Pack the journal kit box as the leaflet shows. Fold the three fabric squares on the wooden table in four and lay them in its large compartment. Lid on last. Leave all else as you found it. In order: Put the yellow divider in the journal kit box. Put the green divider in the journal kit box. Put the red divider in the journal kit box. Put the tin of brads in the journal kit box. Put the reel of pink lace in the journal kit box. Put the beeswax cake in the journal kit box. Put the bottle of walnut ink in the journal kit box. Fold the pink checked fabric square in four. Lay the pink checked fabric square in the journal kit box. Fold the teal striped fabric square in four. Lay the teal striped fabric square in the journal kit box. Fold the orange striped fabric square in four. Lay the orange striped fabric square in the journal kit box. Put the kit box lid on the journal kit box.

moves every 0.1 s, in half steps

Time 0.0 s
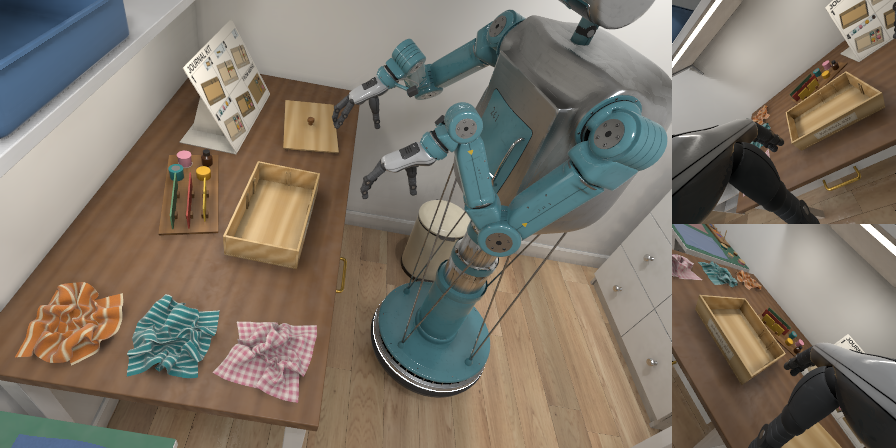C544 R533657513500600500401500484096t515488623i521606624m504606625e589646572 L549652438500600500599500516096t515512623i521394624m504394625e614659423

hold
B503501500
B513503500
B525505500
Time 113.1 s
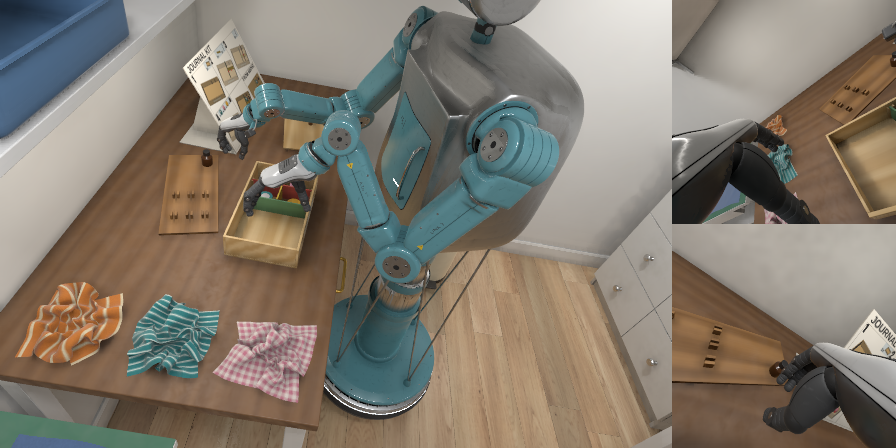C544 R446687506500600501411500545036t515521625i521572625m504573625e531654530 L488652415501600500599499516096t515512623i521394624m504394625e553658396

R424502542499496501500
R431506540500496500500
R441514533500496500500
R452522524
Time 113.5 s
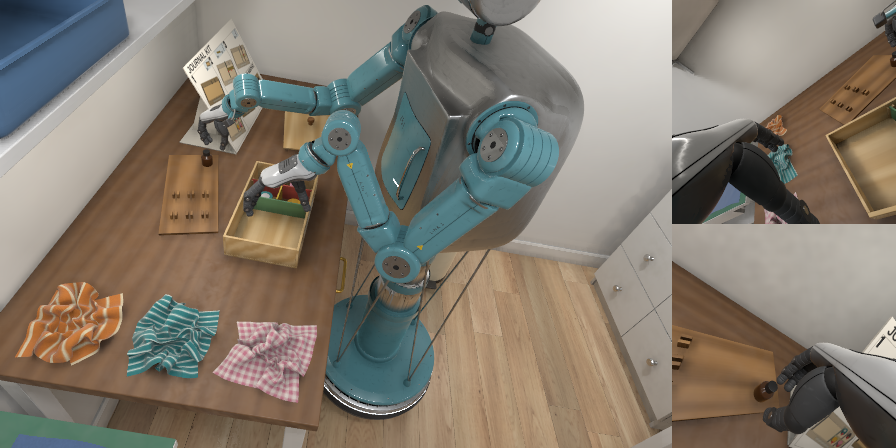C544 R431689515501600500409501542036t515521625i521572625m504573625e521648530 L488652415501600500599499516096t515512623i521394624m504394625e553658396

R464526516
R472524510
R482518508
R487510505
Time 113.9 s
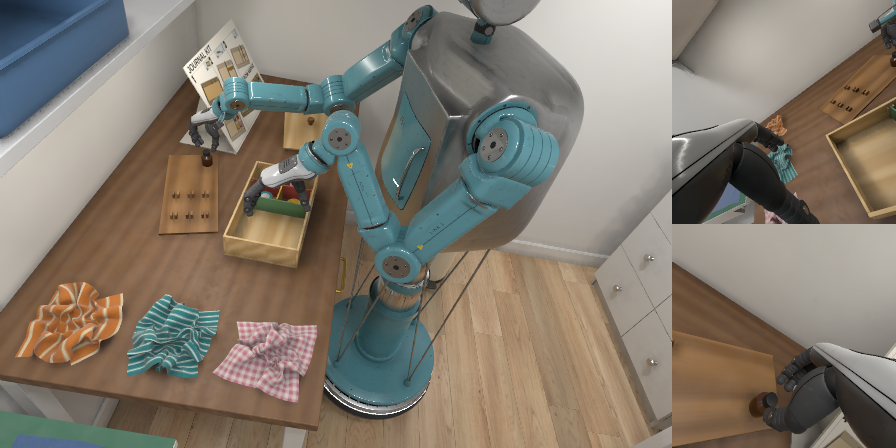C544 R425693517501600500409501542036t515521625i521572625m504573625e517646528 L488652415501600500599499516096t515512623i521394624m504394625e553658396

hold
hold
hold
R500502500
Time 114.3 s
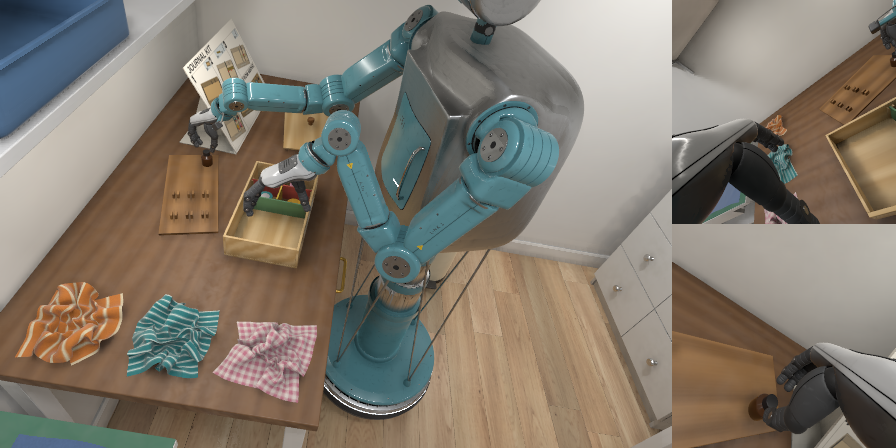C544 R424694518500600500409500542036t515521625i521572625m504573625e517646528 L488652415501600500599499516096t515512623i521394624m504394625e553658396

R500504500
R500506500
R500508500
R500512500
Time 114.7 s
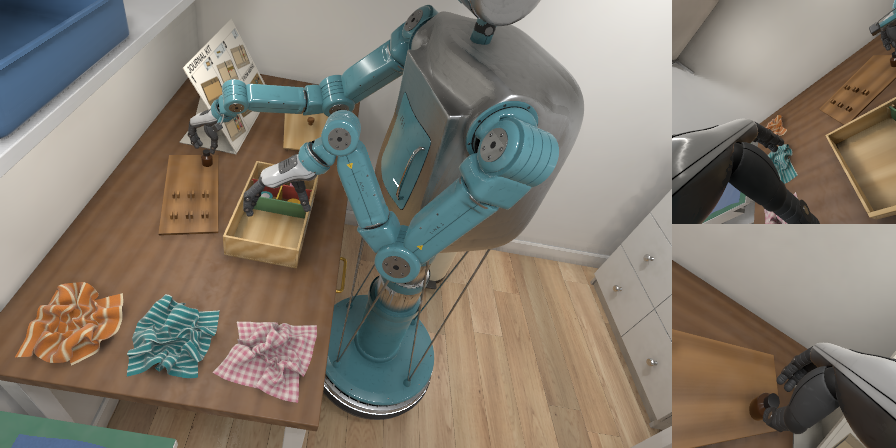C544 R424695518500600500409500542036t515521625i521572625m504573625e517646528 L488652415501600500599499516096t515512623i521394624m504394625e553658396

R500512500
R500512500
R501512499
R501512499
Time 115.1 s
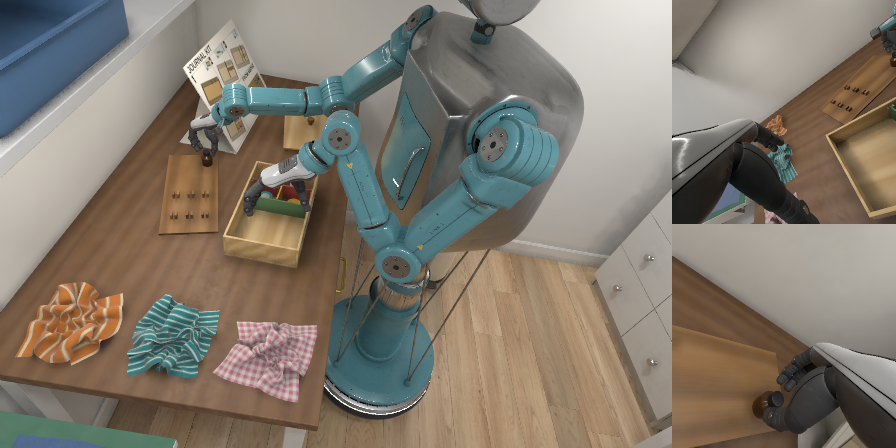C544 R424698518500600500409500542036t515521625i521572625m504573625e517646527 L488652415501600500599499516096t515512623i521394624m504394625e553658396

R500510500
R500506500
R500504500
hold
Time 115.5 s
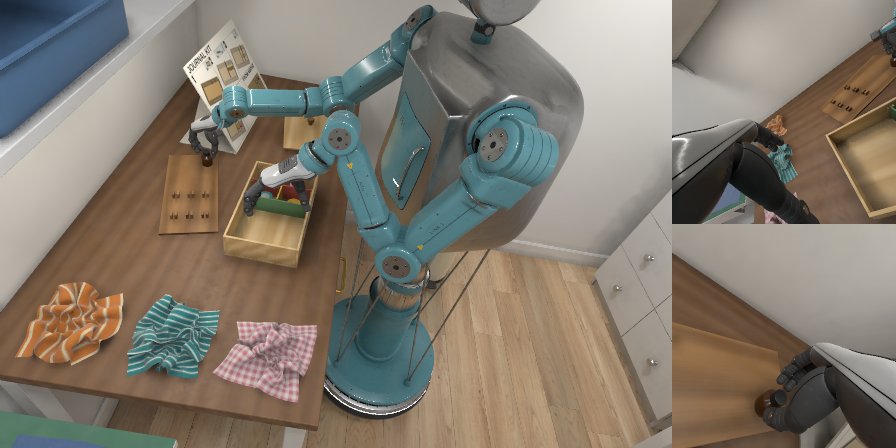C544 R424699518500600500409500542036t515521625i521572625m504573625e517646527 L488652415501600500599499516096t515512623i521394624m504394625e553658396

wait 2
Rt500506500i500494500m500494500
Rt500511500i500488500m500488500
Rt500512500i500487500m500488500
Rt500506500i500494500m500495500
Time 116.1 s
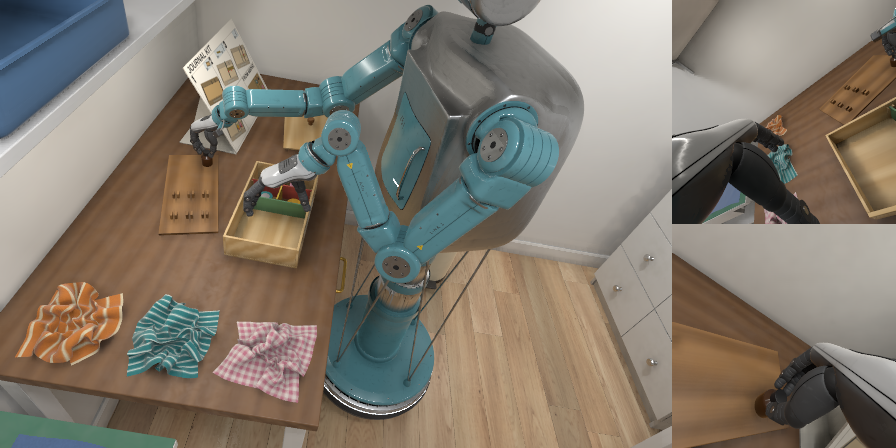C544 R424699518500600500409500542017t515530625i521562626m504562626e517646527 L488652415501600500599499516096t515512623i521394624m504394625e553658396

Rt500504499i500498499m500499499
Rt500507497i499496498m500499498
Rt501509497i499495498m500498499
Rm500497499
